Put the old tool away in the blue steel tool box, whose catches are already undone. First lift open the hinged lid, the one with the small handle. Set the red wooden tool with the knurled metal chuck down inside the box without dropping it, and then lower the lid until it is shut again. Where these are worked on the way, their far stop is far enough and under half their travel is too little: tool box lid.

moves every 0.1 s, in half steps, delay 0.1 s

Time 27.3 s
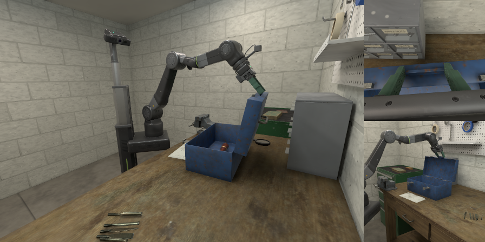C514 R581512419554578469450500413070e490467507

R405494553502500506500
R404504555
R405516553502500506500
R409526552504500505500
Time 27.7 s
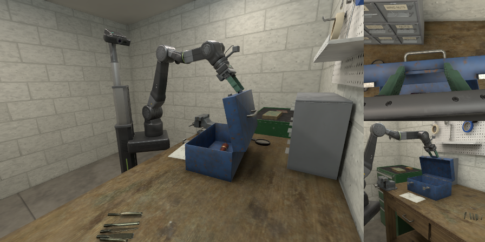C514 R561512430553580470450500413070e475455519

R412538549502500506500
R418548547502500506500
R421558544502500506500
R428566540502500506500
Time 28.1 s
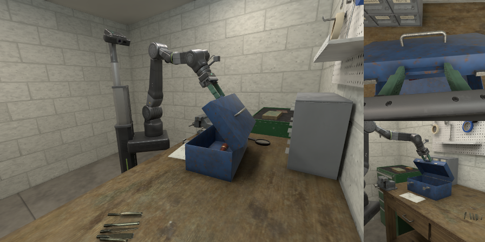C514 R542521441550582471450500413070e461449530

R435574536
R443580531501500504500
R452584527
R461582522501500504500
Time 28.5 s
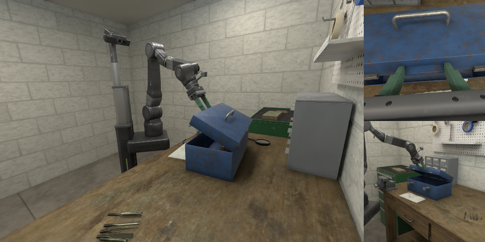C514 R528538449549583472451500413070e455447535

R472572517501500504500
R479560513501500504500
R486546510501500504500
R490536507
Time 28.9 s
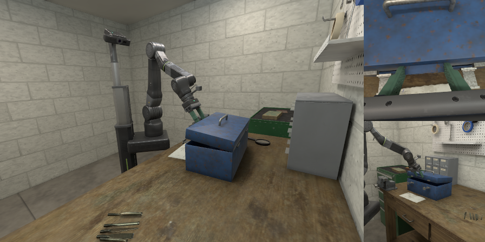C514 R522554452548584473451500413070e457448531

R491528505501500504500
R495522504501500504520
R497512503
hold
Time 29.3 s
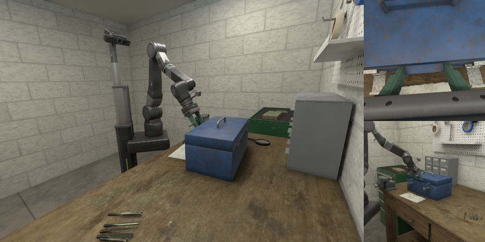C514 R522558452547584473451500413070e458448530

hold
hold
hold
hold
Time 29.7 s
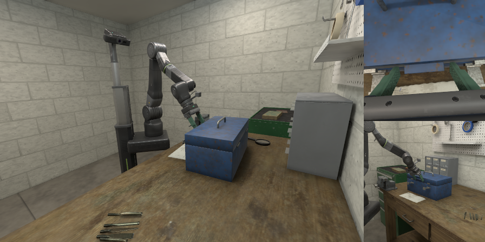C514 R521559452546585474451500413090e459448529

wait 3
R501500504
R503500503
hold
hold
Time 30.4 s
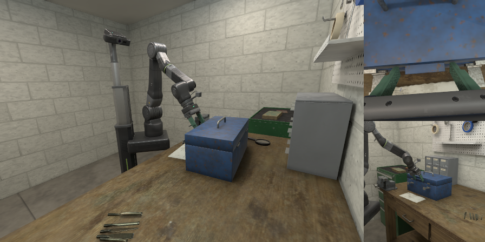C514 R522559453546585474451500413090e459449529

hold
R488476508500500500510
R475454516500500500520
R463436523
R459428524
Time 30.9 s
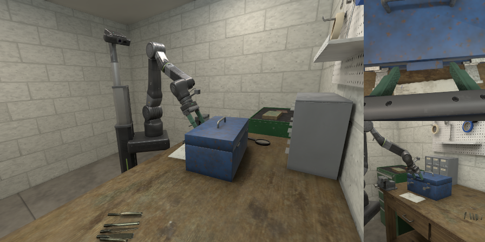C514 R519554454546585474451500413090e455447533

R457424525
R461428524
R468442520
R477458515
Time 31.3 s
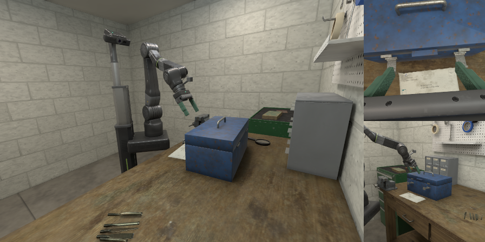C514 R510538459546585473451500413110e443445546

R490476509
hold
hold
hold
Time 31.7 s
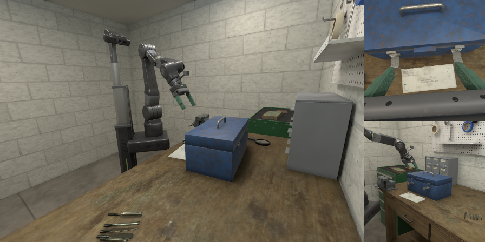C514 R507533461546585474451500413110e439445551

hold
hold
hold
R500502500
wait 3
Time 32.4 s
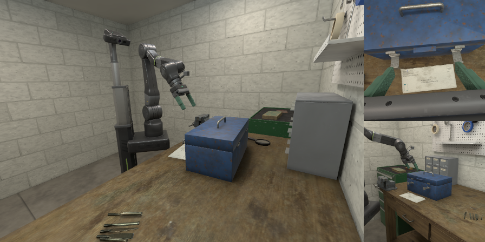C514 R507533461546585474451500413110e439445550

hold
hold
hold
hold
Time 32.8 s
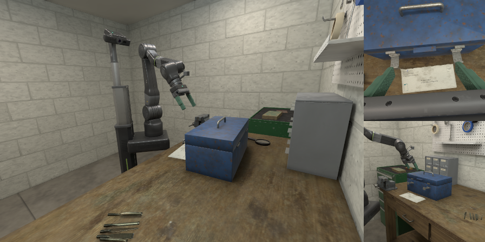C514 R507533461546585474451500413110e439445550

hold
hold
hold
hold
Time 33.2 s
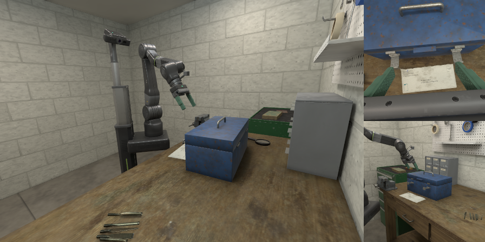C514 R507533461546585474451500413110e439445550

done
